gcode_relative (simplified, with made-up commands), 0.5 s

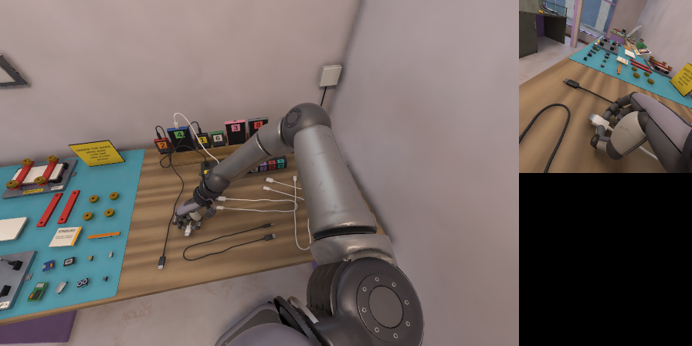R 453 -19 861, -34 29 -90, 63 77 1, 5, tips 15 26 90, 16 50 92, 6 38 53, -8 36 47. Base. Head -35 52. Camera 112 -45 1483, 50 -36 -79, -58 -81 0

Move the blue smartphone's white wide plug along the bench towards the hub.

G91 G1 X-0.4 Y-1.5 Z-2.7 A0.0 B0.0 C0.0 S13.8
M100 (thumb) -0.3 -12.9 3.1
M100 (index) -2.1 13.6 3.2
M100 (ring) 0.0 -1.1 1.0
